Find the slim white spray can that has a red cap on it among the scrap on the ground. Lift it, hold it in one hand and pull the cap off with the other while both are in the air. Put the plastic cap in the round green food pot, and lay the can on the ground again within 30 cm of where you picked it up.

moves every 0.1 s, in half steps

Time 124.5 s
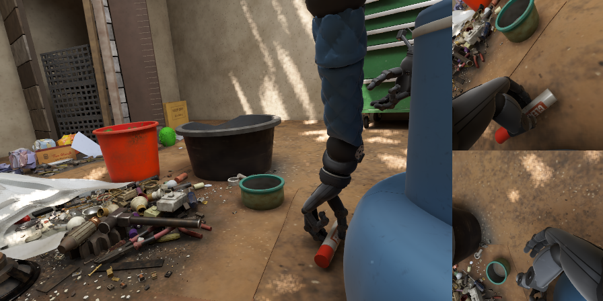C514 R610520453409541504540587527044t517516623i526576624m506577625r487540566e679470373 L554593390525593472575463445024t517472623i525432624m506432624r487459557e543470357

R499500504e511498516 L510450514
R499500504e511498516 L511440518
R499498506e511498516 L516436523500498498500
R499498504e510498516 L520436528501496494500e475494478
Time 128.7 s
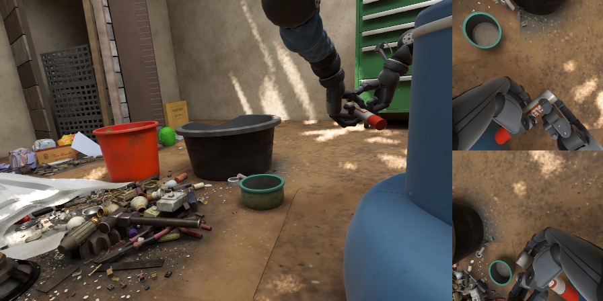C514 R597527457409541503540588527044t517516623i526576624m506577625r487540566e679468389 L595530446590543511544412480024t517472623i525432624m506432624r486457556e529469367

hold
Rt500503500i500498500m500497500
Rt500505500i500496500m500495500
Rm500495500
Rt500504500i500496500m500495500
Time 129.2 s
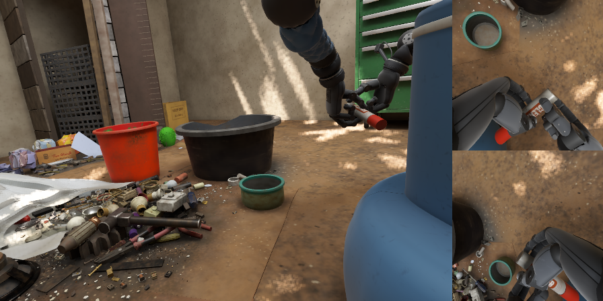C514 R597527457409541503540588527036t517520623i526573624m506573625r487540566e679468389 L595530446590543511544412480024t517472623i525432624m506432624r486457556e529469367

Rt500503500i500496500m500495500
Rt500503500i500496500m500495500
Rt500503500i500496500m500500499
Rt500503500i500496500m500501499
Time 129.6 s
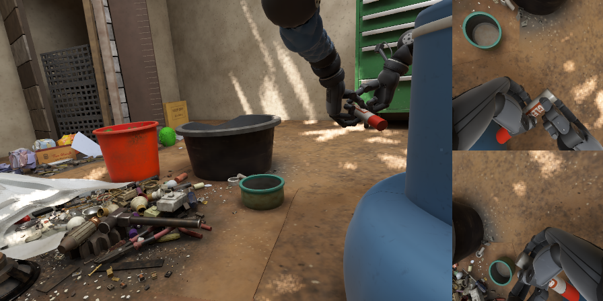C514 R597527457409541503540588527029t517524623i526569625m506570624r487540566e679468389 L595530446590543511544412480024t517472623i525432624m506432624r486457556e529469367

Rt500503500i500501500
Rt500503500i500501500m500501500
Rt500503501
Rt500503500
Rt500501500
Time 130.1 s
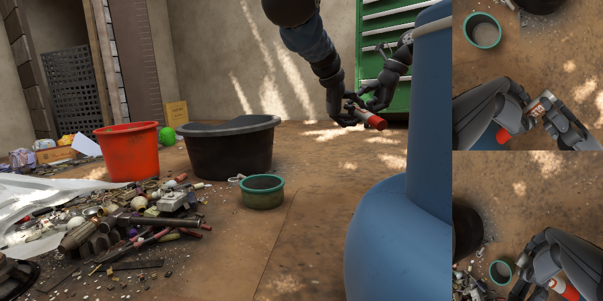C514 R597527457409541503540588527027t517527624i526570625m506571624r487540566e679468389 L595530446590543511544412480024t517472623i525432624m506432624r486457556e529469367

Rt501507498i500496499m500497499r500500499
Rt501514496i499491498m500493498r500500497
Rt502521493i499488497m500490497
Rr500500497
